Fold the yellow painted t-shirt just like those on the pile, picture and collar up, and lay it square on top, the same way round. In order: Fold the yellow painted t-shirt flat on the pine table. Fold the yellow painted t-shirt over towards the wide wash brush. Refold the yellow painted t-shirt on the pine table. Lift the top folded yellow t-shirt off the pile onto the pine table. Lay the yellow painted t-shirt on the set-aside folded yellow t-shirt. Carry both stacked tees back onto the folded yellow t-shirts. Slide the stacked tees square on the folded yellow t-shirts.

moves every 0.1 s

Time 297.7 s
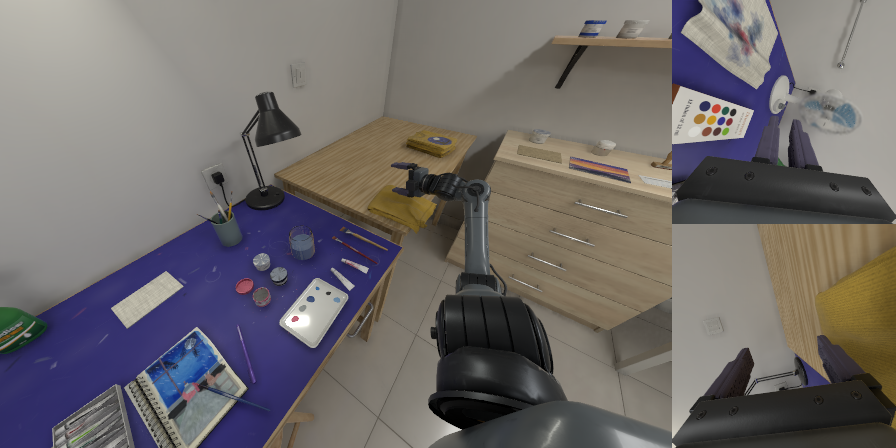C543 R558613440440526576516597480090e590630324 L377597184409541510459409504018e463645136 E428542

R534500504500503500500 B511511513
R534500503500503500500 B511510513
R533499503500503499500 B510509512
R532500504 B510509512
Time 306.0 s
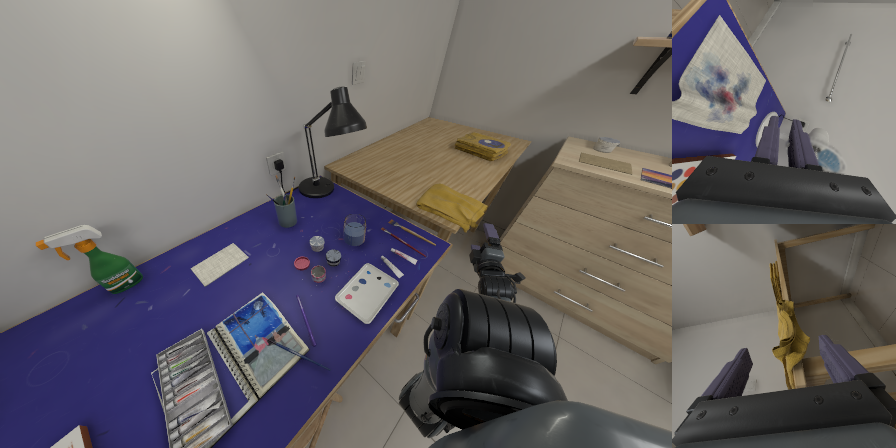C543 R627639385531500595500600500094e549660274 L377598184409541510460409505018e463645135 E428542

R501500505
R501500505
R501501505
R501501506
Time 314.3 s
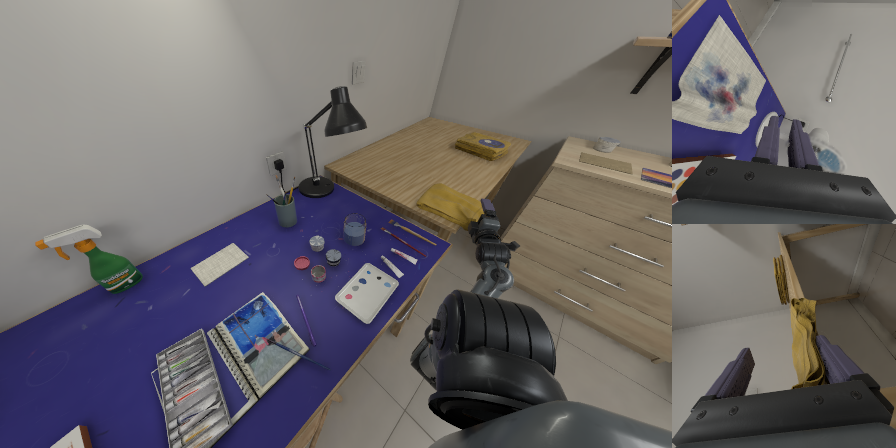C543 R633631408531500595500600500088e560657294 L377597184409541510460409505018e463645135 E428542

R500505500500500500494
R500506500e497500502
R500506500500500500494
R500505501
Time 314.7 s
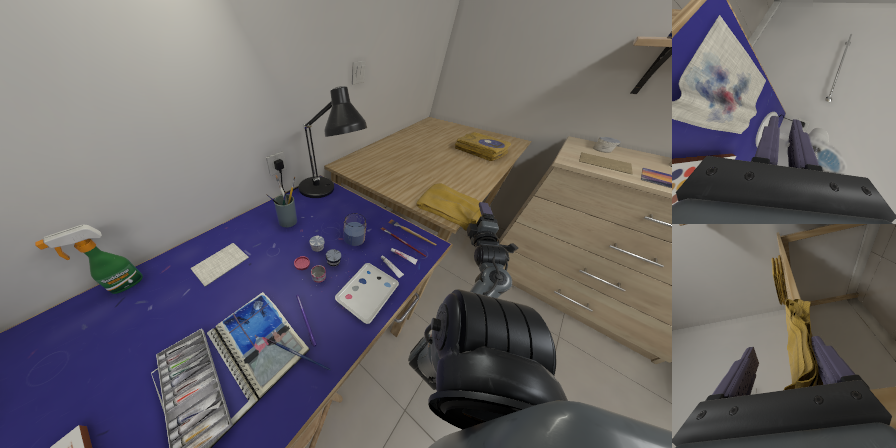C543 R633633408531500595500600500076e559657294 L377597184409541510460409504018e463645135 E428542

R500505500500500500494
R500505500
R500506500500500500494
R500505500
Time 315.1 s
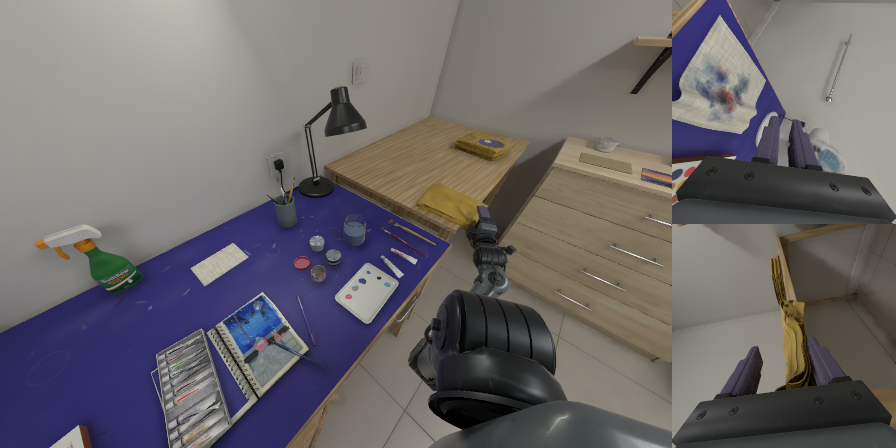C543 R633635408531500595500600500064e558657293 L377597184409541510459409505018e463645135 E428542

R500505500500500500494
R500504500
R500503500500500500494
R500502500
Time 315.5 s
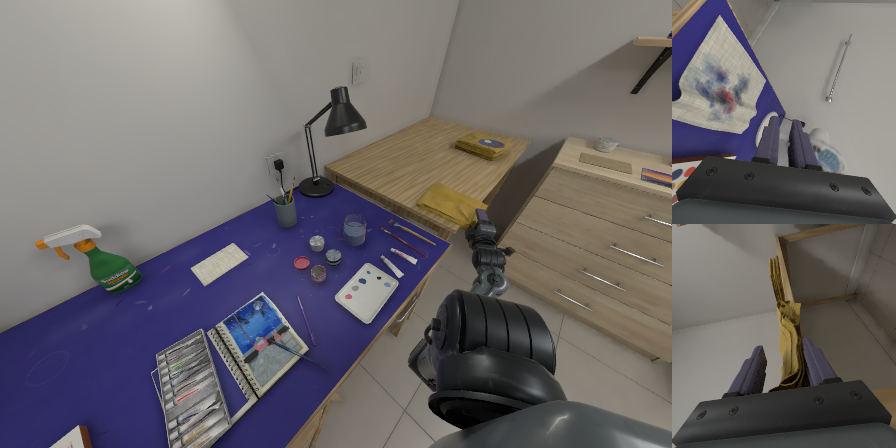C543 R633637408531500595500600500052e558657293 L377597184409541510459409505018e463645135 E428542

R500502500500500500494
hold
R500500500500500500494
hold
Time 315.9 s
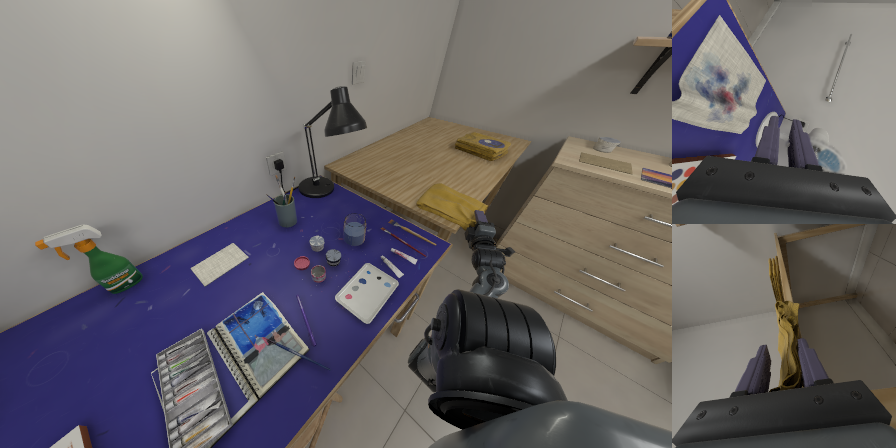C543 R633637408531500595500600500040e558657293 L377597184409541510460409505018e463645135 E428542

R500499500500500500494
hold
R500500500500500500494
hold
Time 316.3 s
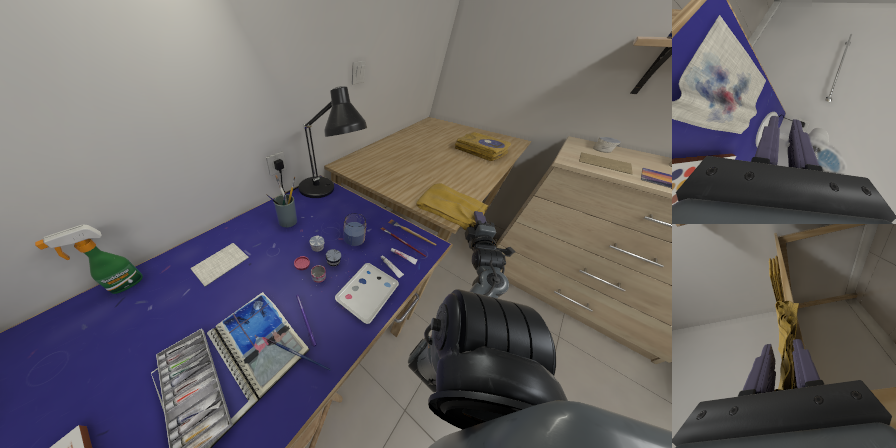C543 R633637408531500595500600500028e558657293 L377597184409541510459409505018e463645135 E428542

R500500500500500500494
hold
R500500500500500500494
hold
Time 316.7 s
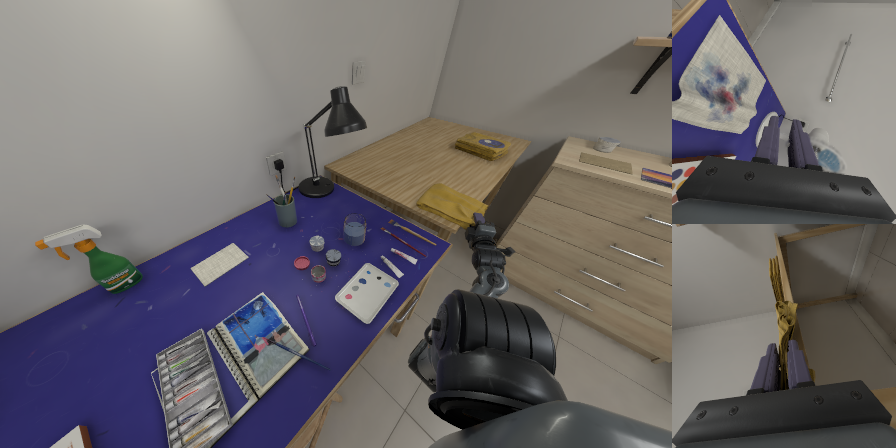C543 R633637408531500595500600500016e558657293 L377597184409541510460409505018e463645135 E428542

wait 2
R500501500500500500524
R501502499500500500540
R501503499500500500540
R500503500500500500540
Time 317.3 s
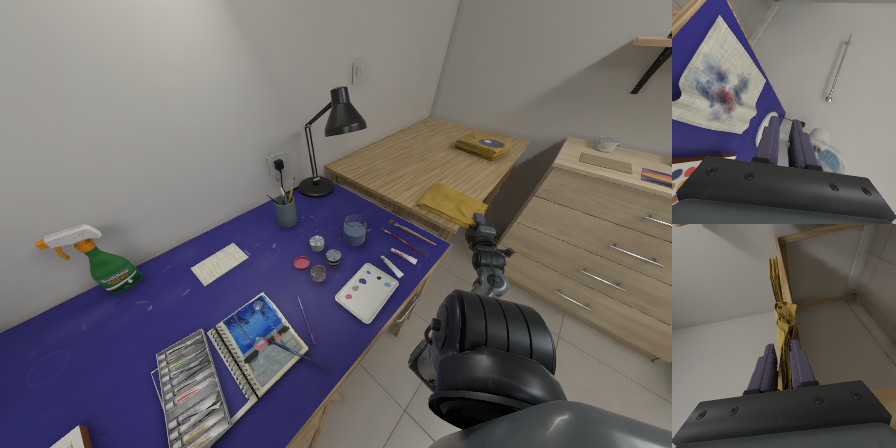C543 R634638408531500595500600500029e558657292 L377597184409541510459409505018e463645135 E428542

R500504500500500500540
R500505500500500500540
R500504500500500500540
R500503500500500500538
